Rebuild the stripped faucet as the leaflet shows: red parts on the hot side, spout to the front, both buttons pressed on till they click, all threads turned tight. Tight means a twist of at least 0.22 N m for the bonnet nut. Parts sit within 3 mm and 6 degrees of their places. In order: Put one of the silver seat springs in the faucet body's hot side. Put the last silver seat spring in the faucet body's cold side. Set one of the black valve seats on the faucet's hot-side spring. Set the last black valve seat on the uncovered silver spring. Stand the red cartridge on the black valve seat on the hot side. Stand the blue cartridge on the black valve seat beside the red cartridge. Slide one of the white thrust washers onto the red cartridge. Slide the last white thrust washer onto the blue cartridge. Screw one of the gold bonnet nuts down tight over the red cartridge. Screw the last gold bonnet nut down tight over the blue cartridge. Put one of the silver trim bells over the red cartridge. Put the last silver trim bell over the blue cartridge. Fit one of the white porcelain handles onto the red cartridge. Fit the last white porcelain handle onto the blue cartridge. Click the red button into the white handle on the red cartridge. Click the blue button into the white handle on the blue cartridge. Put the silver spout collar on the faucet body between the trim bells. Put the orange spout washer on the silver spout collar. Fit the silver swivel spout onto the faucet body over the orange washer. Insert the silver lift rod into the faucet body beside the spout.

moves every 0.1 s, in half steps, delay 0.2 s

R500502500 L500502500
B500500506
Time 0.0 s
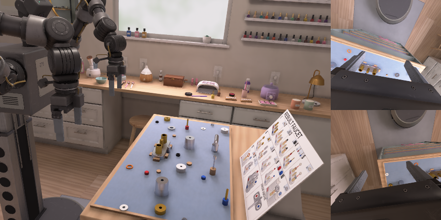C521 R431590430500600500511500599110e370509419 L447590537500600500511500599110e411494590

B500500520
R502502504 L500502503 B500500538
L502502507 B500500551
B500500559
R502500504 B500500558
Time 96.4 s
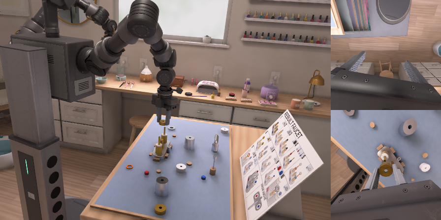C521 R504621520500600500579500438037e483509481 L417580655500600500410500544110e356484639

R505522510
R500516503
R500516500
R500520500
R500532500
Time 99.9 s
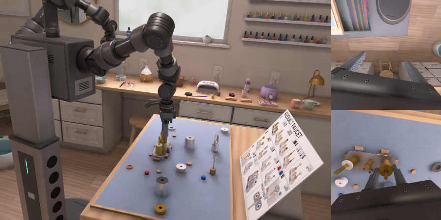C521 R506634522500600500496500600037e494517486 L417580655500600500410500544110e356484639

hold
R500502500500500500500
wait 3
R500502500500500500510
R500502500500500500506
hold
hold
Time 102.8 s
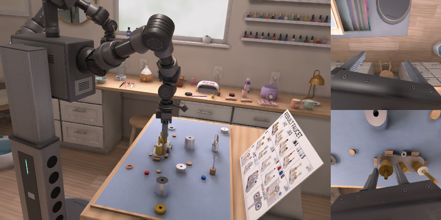C521 R506635522500600500536500407043e494519485 L417580655500600500410500544110e356484639

R500502500500392500500
R500502500500390500500
R500502500500390500500
R500502500500390500500e493500493
R500502500500390500500
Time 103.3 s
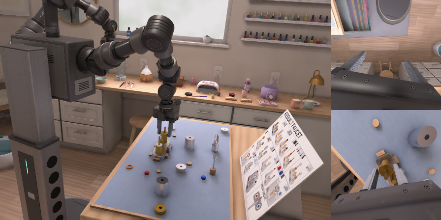C521 R506635522500600500596500472043e493519484 L417580655500600500410500544110e356484639

R499502499500390500500
R499502499500390500500
R500502500500390500500
R500502500500408500500
R499502501500450500500
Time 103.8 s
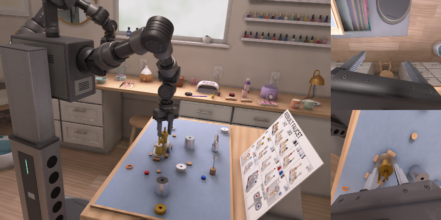C521 R506635522500600500573500568043e493520483 L417580655500600500410500544110e356484639

hold
R499504499
R499504499500500500484
R500502500
hold
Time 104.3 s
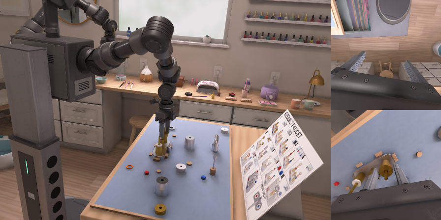C521 R506635522500600500547500588043e493520483 L417580655500600500410500544110e356484639

hold
R500502500500518500500
R500502500500560500500
R500502500500594500500
R500502500500606500500
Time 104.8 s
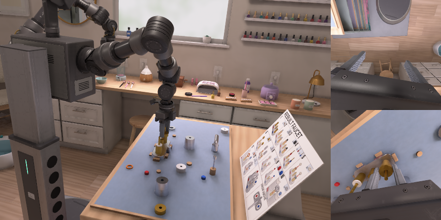C521 R506635522500600500557500582036e493520484 L417580655500600500410500544110e356484639

R499502499500610500500e494494497
R499502499500612500500
R499502499500610500500
R499502499500608500500
R499502499500610500500
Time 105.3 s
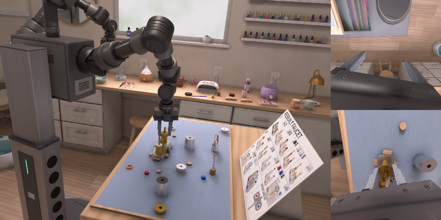C521 R506635522500600500600500497036e493519484 L417580655500600500410500544110e356484639

R499502499500610500500
R499502499500612500500e494494497
R499502499500612500500
R497502500500608500500
R497502500500610500500
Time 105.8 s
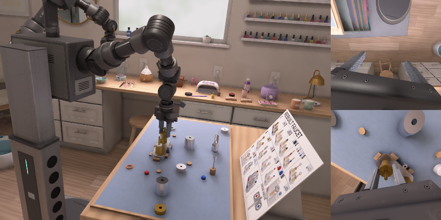C521 R506635522500600500549500413036e494519484 L417580655500600500410500544110e356484639

R497502500500610500500
R497502500500612500500
R497502500500610500500
R497502500500610500500e493494496
R497502500500610500500
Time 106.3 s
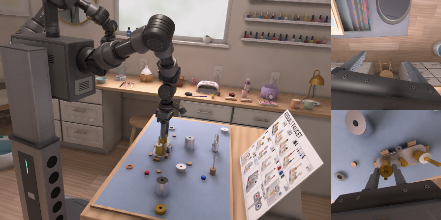C521 R506635522500600500450500413036e494518485 L417580655500600500410500544110e356484639

R497502500500610500500
R499502501500610500500
R499502501500612500500
R499502501500612500500
R499502501500610500500
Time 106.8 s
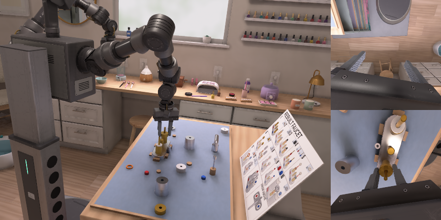C521 R506635522500600500400500498036e494518486 L417580655500600500410500544110e356484639

R499502501500608500500
R500502500500610500500e493494496
R500502500500610500500
R500502500500610500500
R500502500500594500500
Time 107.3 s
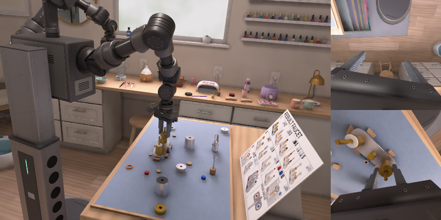C521 R506635522500600500447500585036e494518486 L417580655500600500410500544110e356484639

R500502500500550500500
R500502500500516500500
hold
hold
R500502500500500500510
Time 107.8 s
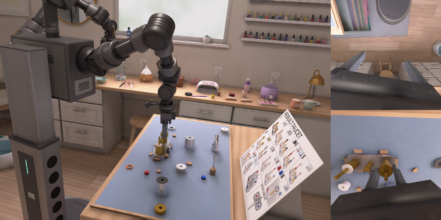C521 R506635522500600500498500600036e494517486 L417580655500600500410500544110e356484639

R500502500500500500507
hold
hold
R500502500500482500500
R500502500500440500500
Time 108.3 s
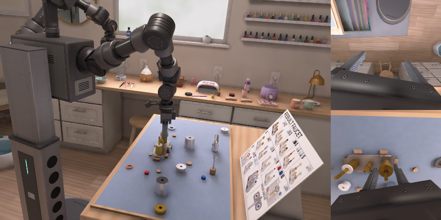C521 R506635522500600500498500600043e494517486 L417580655500600500410500544110e356484639

R499502499500406500500
R499502499500392500500
R499502501500390500500
R499502501500390500500e494500492
R500502500500390500500
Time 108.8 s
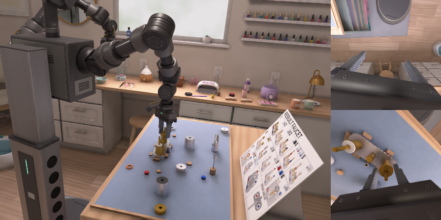C521 R506635522500600500426500568043e494518486 L417580655500600500410500544110e356484639

R500502500500390500500
R499502499500390500500
R500502500500390500500
R500502500501390499500
R500502500501392499500
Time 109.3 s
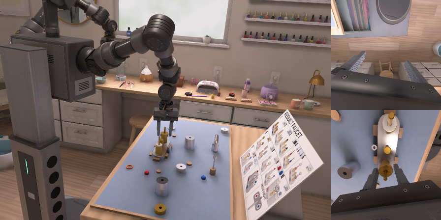C521 R506635522500600500404500471043e494518485 L417580655500600500410500544110e356484639

R499502499500390500500
R500502500500390500500
R500502500500390500500
R500502500500390500500e493498493
R499502501500390500500
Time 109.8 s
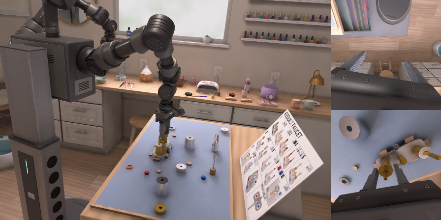C521 R506635522500600500475500403043e494518485 L417580655500600500410500544110e356484639

R500502500500392500500
R499502499501392499500
R500502500501390499500
R500502500500388500500
R499502499500390500500
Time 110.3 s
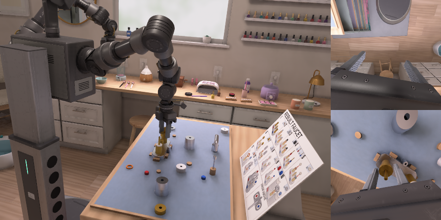C521 R506635522500600500577500436043e493519484 L417580655500600500410500544110e356484639

R499502499500392500500
R500502500500392500500e494500495
R500502500500390500500
R500502500500390500500
R499502499500390500500
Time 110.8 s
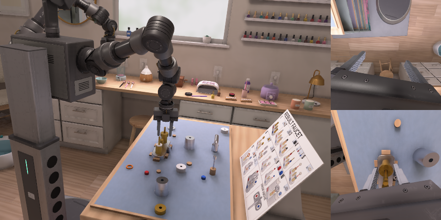C521 R506635522500600500594500533043e493520484 L417580655500600500410500544110e356484639

R499502501500390500500
R499502501500406500500
R500502500500448500500
hold
hold
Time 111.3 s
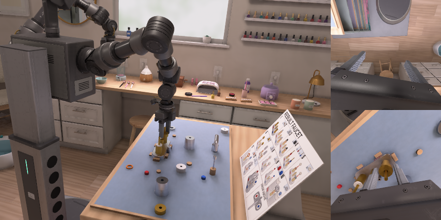C521 R506635522500600500548500588043e493520484 L417580655500600500410500544110e356484639

R499502499500500500484
hold
hold
hold
hold
hold
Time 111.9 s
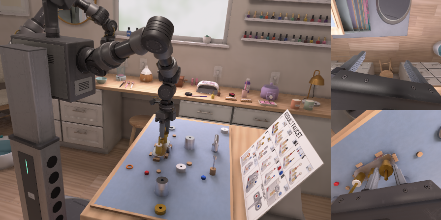C521 R506635522500600500547500588037e493520484 L417580655500600500410500544110e356484639

R500502500500518500500
R500502500500560500500
R500502500500594500500e494496497
R500502500500608500500
R500502500500610500500
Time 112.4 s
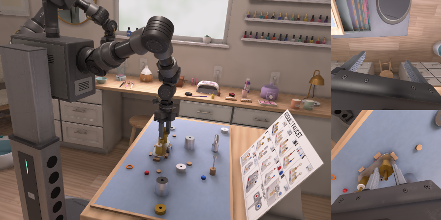C521 R506635522500600500578500563036e493520484 L417580655500600500410500544110e356484639

R500502500500610500500
R499502499500610500500
R499502499500610500500
R499502499500610500500
R499502499500610500500e496496499
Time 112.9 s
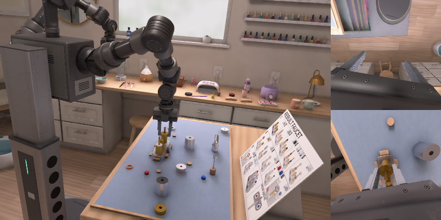C521 R506635522500600500594500466036e493519484 L417580655500600500410500544110e356484639

R499502499500610500500
R499502499500610500500
R500502500500608500500
R500502500500610500500
R500502500500612500500
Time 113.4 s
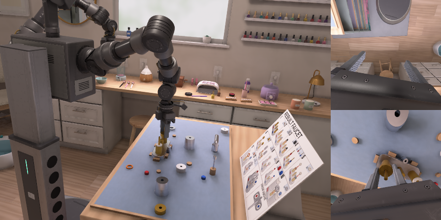C521 R506635522500600500520500402036e494519485 L417580655500600500410500544110e356484639

R499502499500610500500
R499502499500610500500e493494496
R500502500500610500500
R500502500500608500500
R500502500500610500500
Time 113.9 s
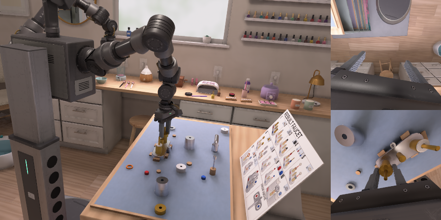C521 R506635522500600500426500433036e494519485 L417580655500600500410500544110e356484639

R500502500500610500500
R500502500500610500500
R500502500500612500500
R500502500500610500500
R500502500500610500500
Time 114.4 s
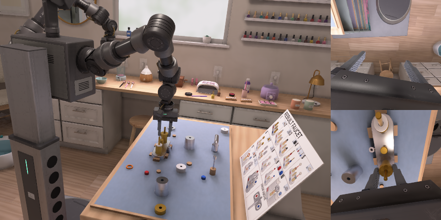C521 R506635522500600500404500529036e494518486 L417580655500600500410500544110e356484639

R500502500500610500500e493496496
R500502500500608500500
R500502500500608500500
R500502500500592500500
R500502500500552500500
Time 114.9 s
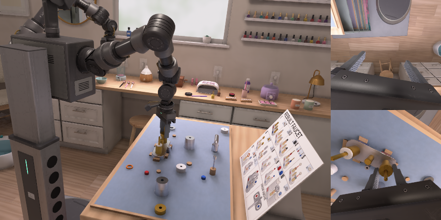C521 R506635522500600500475500597036e494518486 L417580655500600500410500544110e356484639

hold
hold
R500502500500500500510
R500502500500500500507
hold
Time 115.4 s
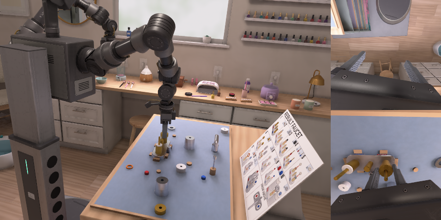C521 R506635522500600500498500600036e494518486 L417580655500600500410500544110e356484639

hold
R499502499500496500500
R499502499500466500500
R499502501500426500500
R499502501500404500500
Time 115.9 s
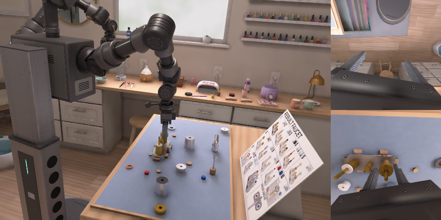C521 R506635522500600500488500599043e494518486 L417580655500600500410500544110e356484639

R500502500500398500500
R500502500500398500500
R500502500500400500500
R499502499500398500500e493498493
R499502499500398500500
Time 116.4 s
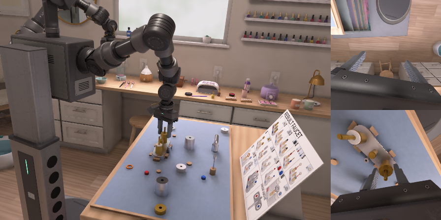C521 R506635522500600500409500541043e494518486 L417580655500600500410500544110e356484639

R500502500500400500500
R500502500500398500500
R500502500500400500500
R499502501500398500500
R499502501501398499500
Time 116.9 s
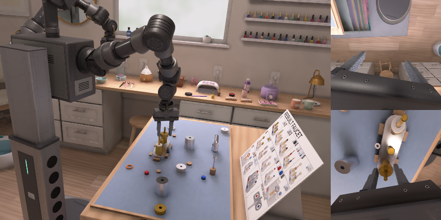C521 R506635522500600500409500458043e494519486 L417580655500600500410500544110e356484639

R499502499501398499500
R499502499500400500500
R500502500500400500500e494500495
R500504500500398500500
R500502500500398500500
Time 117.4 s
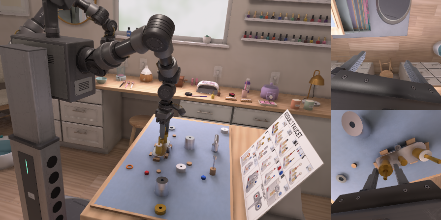C521 R506635522500600500491500400043e494519485 L417580655500600500410500544110e356484639

R500502500500398500500
R500502500500400500500
R499502499500400500500
R499502499500402500500
R500502500500434500500
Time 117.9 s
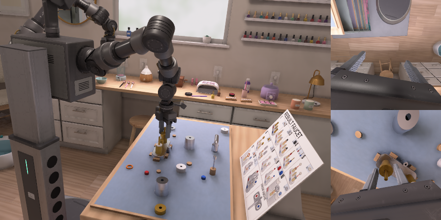C521 R506635522500600500569500428043e494519485 L417580655500600500410500544110e356484639

R500502500500472500500
hold
R500502500500500500483
hold
hold
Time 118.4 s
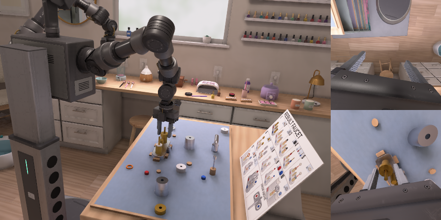C521 R506635522500600500588500452042e494519485 L417580655500600500410500544110e356484639

hold
R500502500500504500500
R500502500500536500500
R500502500500576500500e493496493
R500502500500596500500
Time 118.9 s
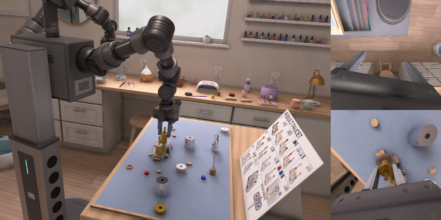C521 R506635522500600500582500443037e494519485 L417580655500600500410500544110e356484639

R500502500500602500500
R500502500500602500500
R500502500500602500500
R500502500500604500500
R500502500500602500500
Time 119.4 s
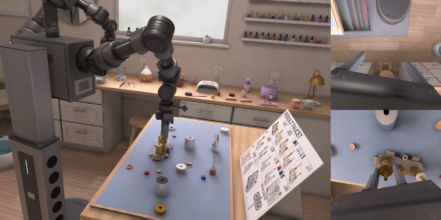C521 R506635522500600500493500400037e494519485 L417580655500600500410500544110e356484639

R500502500500602500500
R500502500500602500500
R500502500500604500500
R500502500500602500500e494496497
R500502500500602500500
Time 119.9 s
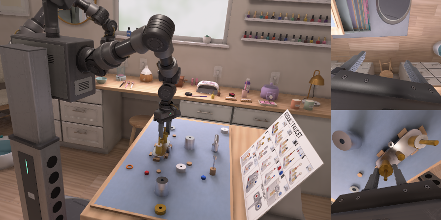C521 R506635522500600500420500440037e494518485 L417580655500600500410500544110e356484639

R499502499500604500500
R499502499500602500500
R499502499499602501500
R499502499499586501500
R499502499500566500500
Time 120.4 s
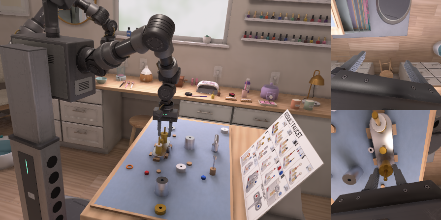C521 R506636522500600500408500539037e494518486 L417580655500600500410500544110e356484639

R500502500500556500500
R500502500500552500500
R500502500500536500500
R500502500500516500500
hold
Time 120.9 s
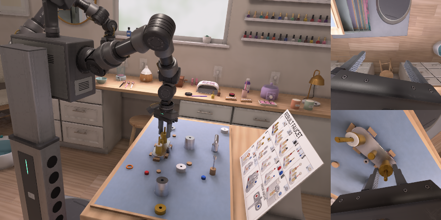C521 R506636522500600500431500573038e495518486 L417580655500600500410500544110e356484639

hold
R500502500500516500500
R500502500500528500500
R500502500500522500500
hold
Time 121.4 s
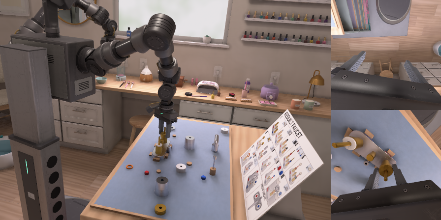C521 R506636522500600500440500580037e495518487 L417580655500600500410500544110e356484639

R499502499
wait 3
R499502499500514500500
R499502499500524500500
R499502501500520500500
hold
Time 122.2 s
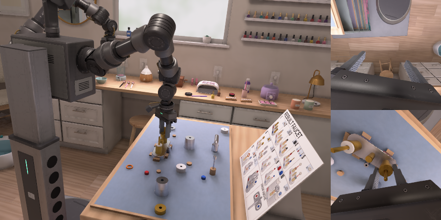C521 R506636522500600500447500585038e495518487 L417580655500600500410500544110e356484639

R500502500
hold
R500502500500504500500
R500502500500518500500e493498493
R500502500500530500500
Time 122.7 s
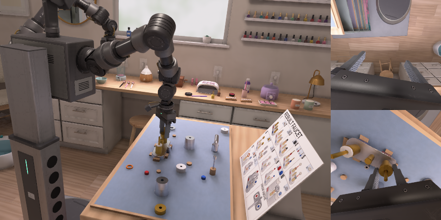C521 R506636522500600500454500589037e495518487 L417580655500600500410500544110e356484639

R500502500500522500500
hold
hold
R500502500500502500510
R500502500500502500507
hold
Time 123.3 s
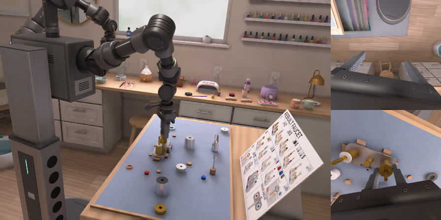C521 R506636522500600500466500594037e494518486 L417580655500600500410500544110e356484639

hold
R497502500500492500500
R497502500500456500500
R500502500501418499500
R500502500501398499500
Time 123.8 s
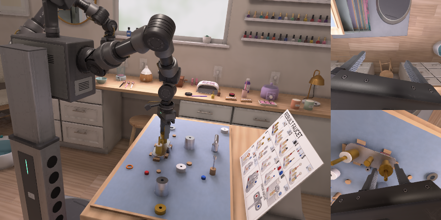C521 R506636522500600500461500592044e494518486 L417580655500600500410500544110e356484639

R500502500500396500500
R499502499500394500500
R500502500500396500500
R500502500500394500500
R499502499500404500500
